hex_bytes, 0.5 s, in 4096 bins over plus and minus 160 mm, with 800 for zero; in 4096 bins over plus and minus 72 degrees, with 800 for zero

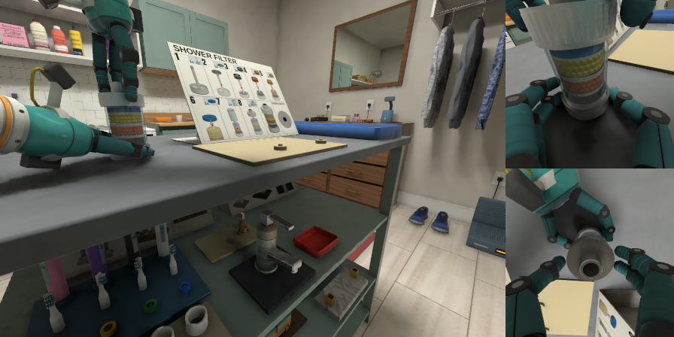R -220 -35 355, 0 100 0, -74 0 67, 67, tips 0 -43 145, 12 42 147, -12 42 146. L -216 56 348, 27 30 92, 94 12 -31, 60, tips 0 33 145, 12 -48 147, -12 -41 149. Base. Head -33 15. Camera 955, 0 26 97, 100 0 0

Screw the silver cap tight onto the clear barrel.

7EE8088077FF80516D765800800800800800800800800800800800800800800800A44800800800800800800800800800800800800800800
